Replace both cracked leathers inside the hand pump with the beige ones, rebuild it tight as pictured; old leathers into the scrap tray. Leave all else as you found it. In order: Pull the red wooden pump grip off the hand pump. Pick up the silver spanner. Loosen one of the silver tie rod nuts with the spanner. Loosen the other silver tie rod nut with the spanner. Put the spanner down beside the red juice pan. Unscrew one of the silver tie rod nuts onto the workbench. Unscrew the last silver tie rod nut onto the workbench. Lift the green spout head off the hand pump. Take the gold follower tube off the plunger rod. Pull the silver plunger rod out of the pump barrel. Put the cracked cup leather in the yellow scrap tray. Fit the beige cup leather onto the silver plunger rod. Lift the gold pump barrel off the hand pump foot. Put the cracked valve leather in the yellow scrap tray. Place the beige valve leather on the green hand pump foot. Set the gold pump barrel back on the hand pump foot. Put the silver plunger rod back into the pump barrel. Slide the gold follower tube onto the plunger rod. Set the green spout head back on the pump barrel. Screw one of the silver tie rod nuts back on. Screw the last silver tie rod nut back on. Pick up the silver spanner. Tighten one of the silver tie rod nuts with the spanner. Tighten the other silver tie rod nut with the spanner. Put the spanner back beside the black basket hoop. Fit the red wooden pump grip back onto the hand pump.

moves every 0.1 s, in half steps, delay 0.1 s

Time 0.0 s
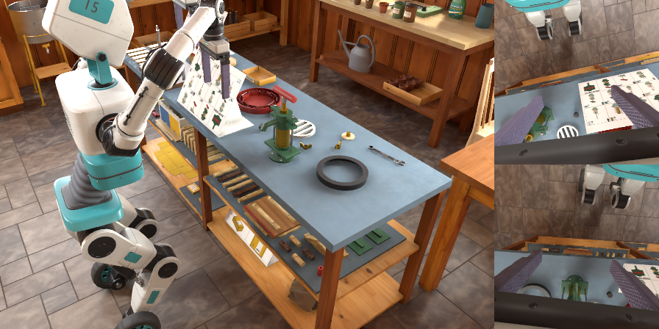C537 R476666577500600500452500588128e448617510 L447648646500600500452500588128e382616656

hold
R500496500 L500496500
R500484500e500484500 L500484500e500484500
R500470500e500468500 L500470500e500468502
R500458500e500460500 L500458500e500460500
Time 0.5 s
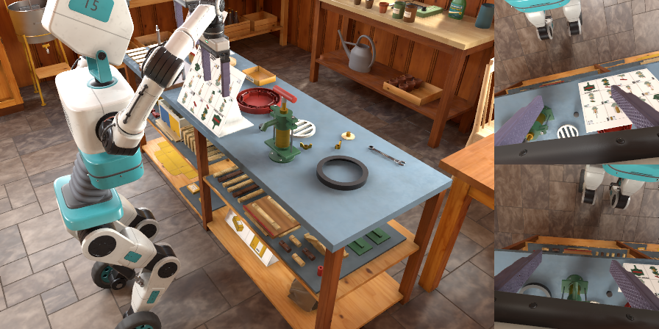C537 R476662577500600500452500588128e448614511 L447644646500600500452500588128e382612656

R500450500e500458502 L500450500e503458490
R500450500e500458502 L500450500e501456488
R500458500e500460500 L500458500e500458498
R500460500e500460500 L500460500e500458498
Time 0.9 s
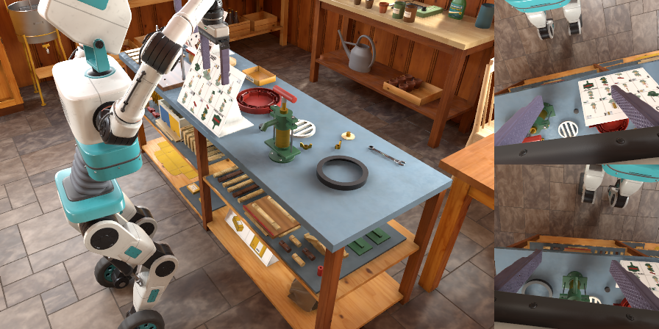C537 R476651577500600500452500588128e448605511 L447633646500600500452500588128e383603654

R500462500e500460500 L500462500e500460500
R500464500e500460500 L500462498e500462504
R500460500e500460500 L500460500e500460500
R500460500e500460500 L500460502e500460502
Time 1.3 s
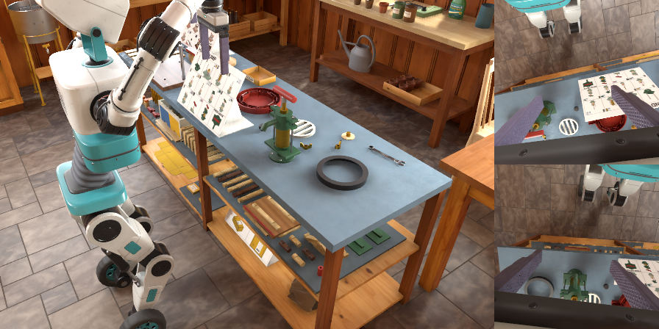C537 R476643577500600500452500588128e448598511 L447625646500600500452500588128e383596654

R500462500e500460500 L500462500e499462506
R500470500e500462496 L500470500e497462510
R500484500e500472496 L500484500e495472510
hold
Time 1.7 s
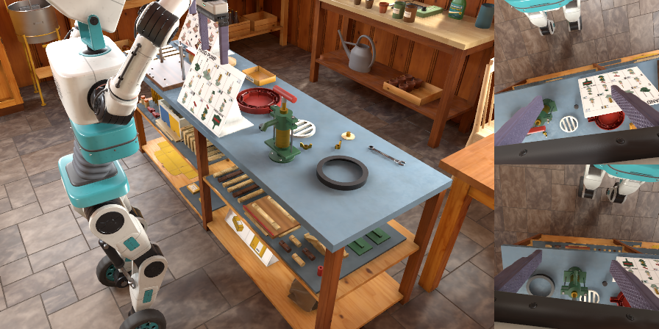C537 R476636577500600500452500588128e448589511 L447618646500600500452500588128e382587655

hold
hold
L500498500
hold
B503500503
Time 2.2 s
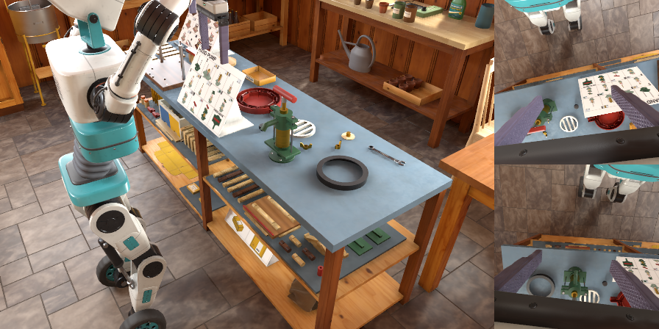C537 R476636577500600500452500588128e448588510 L447618646500600500452500588128e382586656

B512500512
B525501525
R505502507 B538501537
L505504509 B549502547
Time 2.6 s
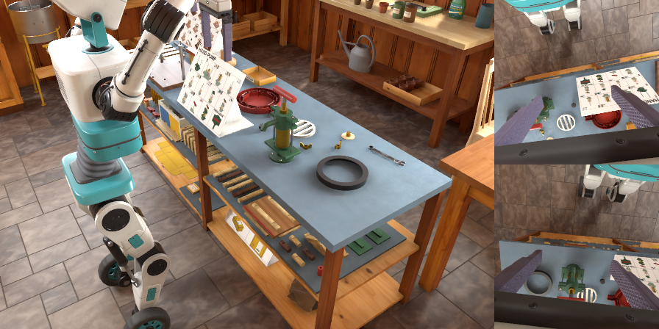C537 R482636586500600500448500585128e460588521 L449617654500600500448500585128e384586662

B556503554
B560503559
L498500502 B560503560
B558503557
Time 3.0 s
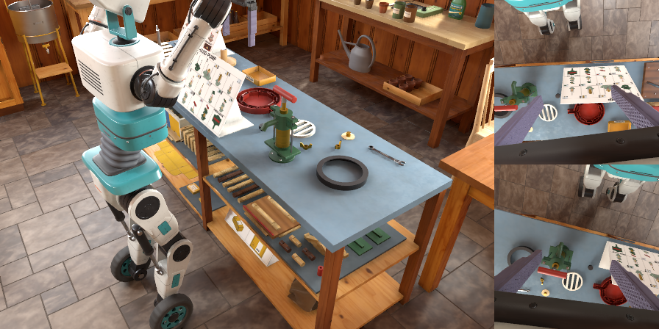C537 R497636616500600500436500577128e483588545 L455618678500600500436500577128e389586674

B552503552
B544502545
B534501535
B522501522
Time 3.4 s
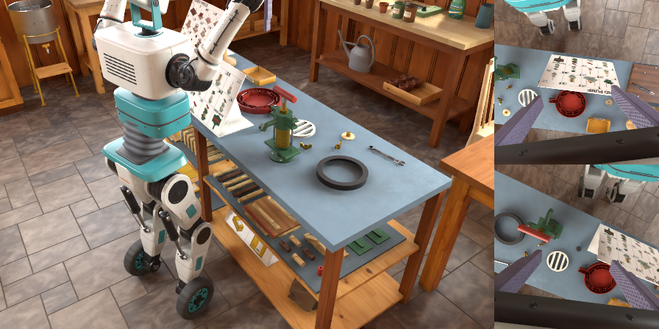C537 R509636653500600500423500564128e508588582 L456618706500600500423500564128e392586692

B510501509
R499498494 L499496494 B501500497
B498499488
L502500496 B499500481
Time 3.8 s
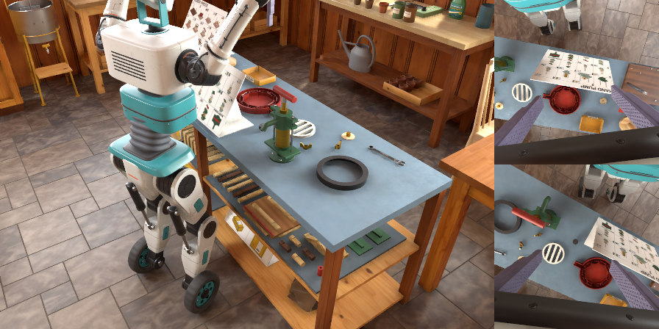C537 R510636657500600500422500563128e510588584 L457618710500600500422500563128e393586693

B501500473
R500500502 B501500465
R500500498 L502500500 B501500457
B500500451
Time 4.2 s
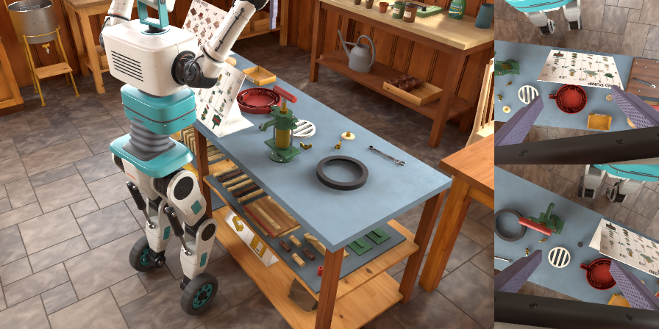C537 R514636648500600500428500570128e506588573 L466618705500600500428500570128e403586695

B500500445
B500500439
B500500433
R500500498 B500500429
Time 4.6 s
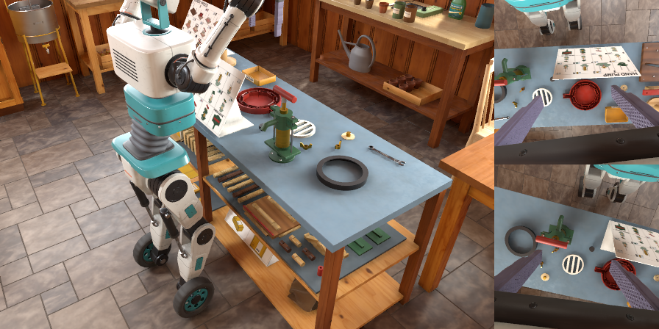C537 R519636628500600500442500581128e498588556 L482618693500600500442500581128e419586695

L500498496 B500500425
B500500423
B500500421
L500500500 B500500420
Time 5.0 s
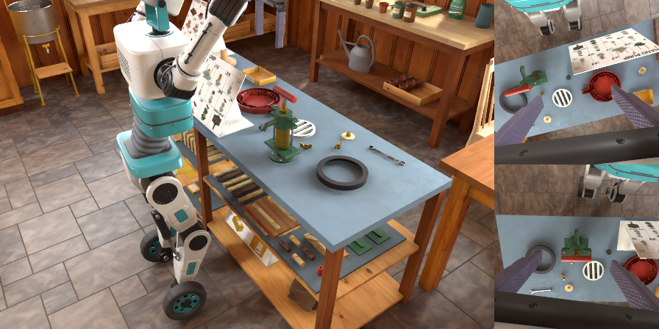C537 R521636602500600500463500593128e483588537 L500618674500600500462500593128e439586690

B500500420
B500500420
B500500422
B500500424
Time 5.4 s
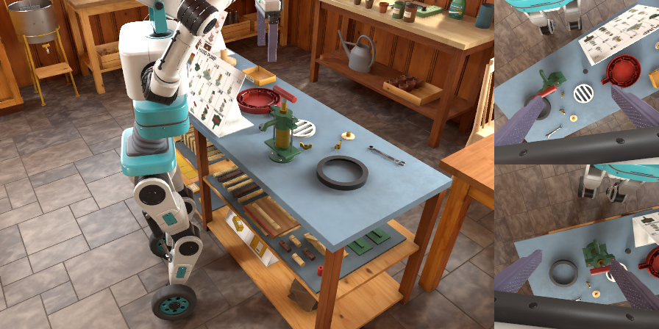C537 R516636575500600500487500599128e463588521 L513618650500600500487500599128e458586681

B500500427
B500500432
B500500437
L500500502 B500500442
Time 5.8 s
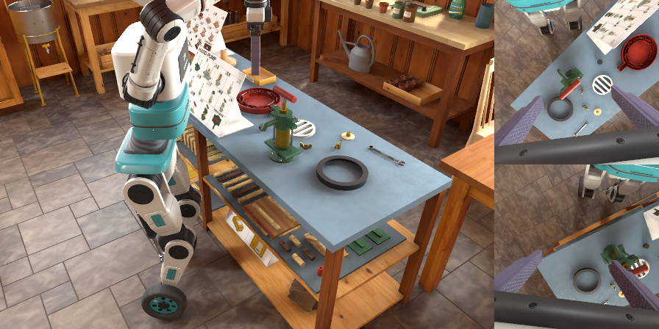C537 R507636555500600500506500600128e447588514 L519618629500600500506500600128e469586672

B500500447
B500500454
B500500462
B500500470
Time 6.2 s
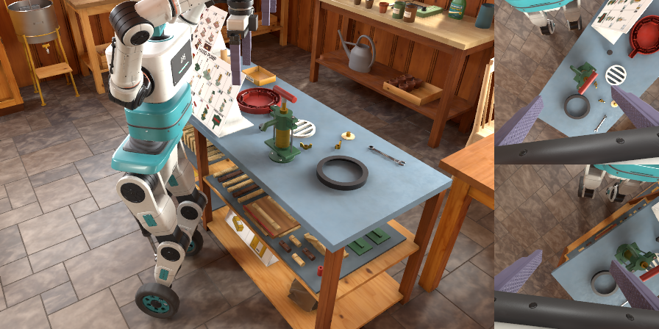C537 R495636539500600500524500597128e428588508 L521618609500600500524500597128e480586659

R502500502 B500500477
L500500502 B500500485
R502500502 B500500493
L502500502
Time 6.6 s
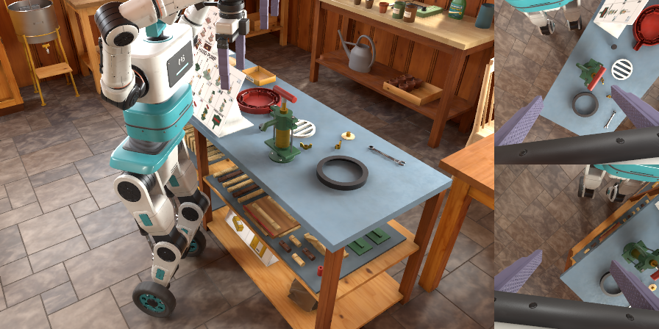C537 R491636534500600500530500595128e423588508 L521618602500600500530500595128e482586656

hold
hold
hold
R520538538519524492460e509526465 L509536509500462500460
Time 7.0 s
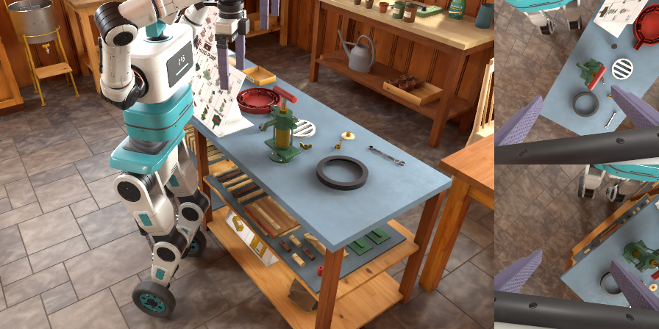C537 R491636534500600500530500595128e423588508 L521618603500600500530500595128e483586656

R543574577538548486460e521556434 L518572520500422500460
R550584587545556488460e518560435 L524586522500410500460e509504553
R550580587549554491460e509548451 L524584522500410500460e521514548
R548580589551552495460e506540462 L522582522498410500468e528522547
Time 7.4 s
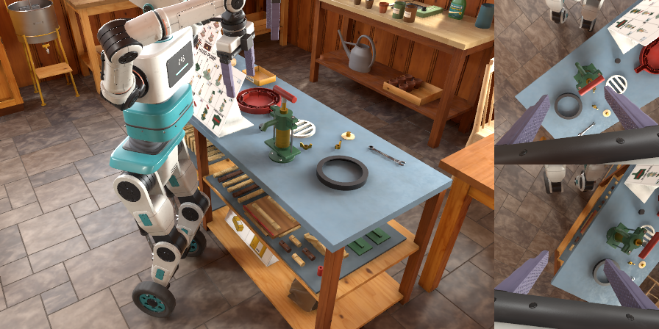C537 R500651550512596524559473576084e427599496 L525633607500600501475500597088e485587667

R548580587552552499465e509538469 L520582522498410500500e528526543
R550578587556550501500e519540474 L522582522500408500500e528528539
R550576587558548506500e528544477 L524582522500408500500e531530535
R548576585559544510500e542554480 L522582522500410500500e531534533
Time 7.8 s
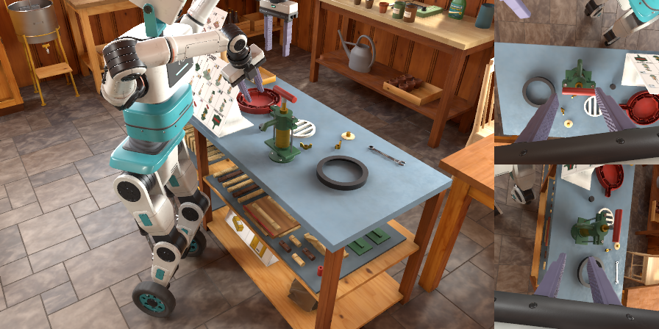C537 R510668569526581553581452533040e432607491 L530652612500600500418500558060e491594676

R546576585561540512500e554568481 L522584522500410500500e531538531
R546574581563536516500e564590482 L522582520500412500500e529538529
R545570577561532518500e568618484 L520578520500414500500e526536527
R539564570555526517500e560640486 L518570520500422500500e520532522
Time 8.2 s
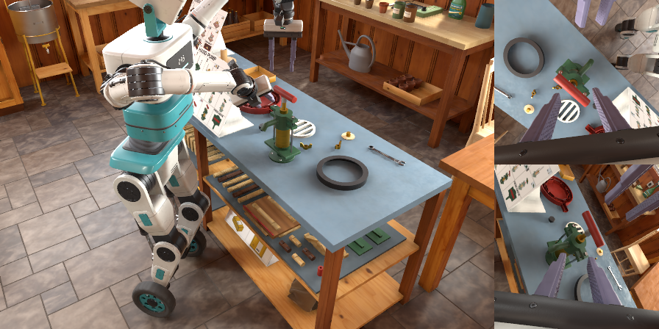C537 R520685588537555575590458487040e446626488 L534670616500600500400500493060e498602682

R534558562551520517500e545654492 L516564518500430500500e518530518
R533554555549518517500 L515554513500440498500e519530516
R531552553547514517500 L509530509500466498500
R531550553547512517500 L502508502
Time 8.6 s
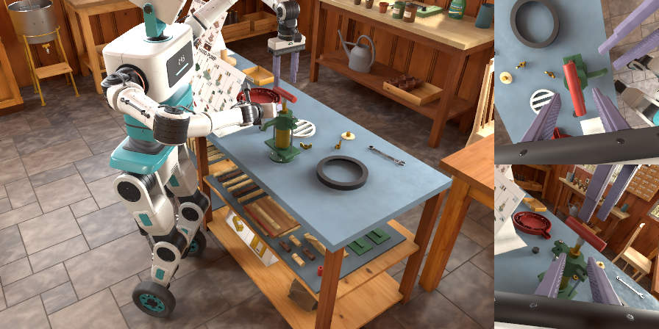C537 R528697602542531585590481462040e454660489 L538683620500600500415500447060e501608685

R528544545541510516500
R516526524525506508500
R505508509
hold
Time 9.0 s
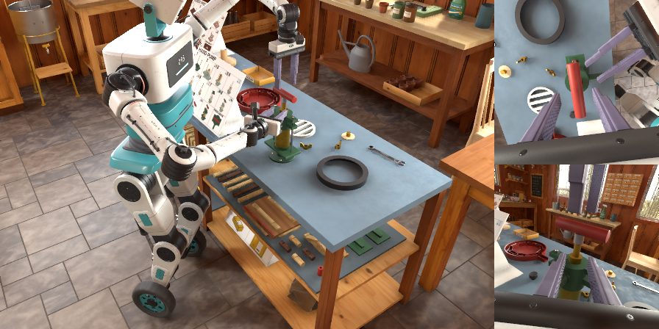C537 R532705609545515588589500455040e452681495 L538684620500600500416500446060e501607685

R500502500
R502502504 L500508500
R510500519 L500538500
R519500536 L500564502e520532506
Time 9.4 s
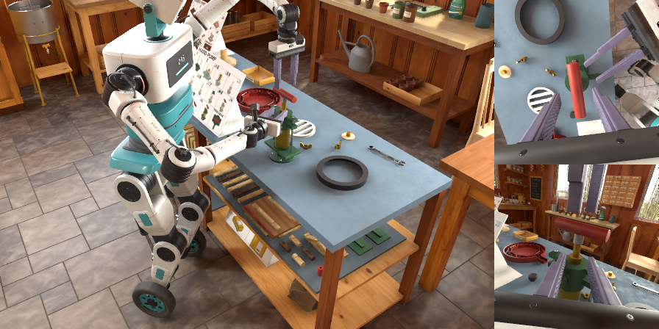C537 R533705610545514588589500454040e453682496 L538685620501600500416501446060e502609685

R522500544 L502562502e521538510
R522500544 L500542500
R520498542 L500520498
R518498538
